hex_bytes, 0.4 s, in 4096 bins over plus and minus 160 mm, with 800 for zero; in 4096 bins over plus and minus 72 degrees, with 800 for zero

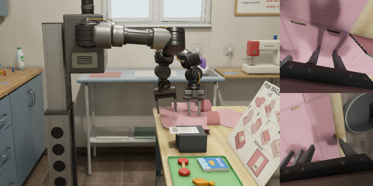R 140 505 1736, 12 99 -1, -99 12 2, 80. L 289 527 1763, 0 94 -34, 100 0 -2, 41. Base. Camera 1385, 0 23 97, 100 1 0

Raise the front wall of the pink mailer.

A0D82E8C181F7FC80245D8008008008008008009E8800800800
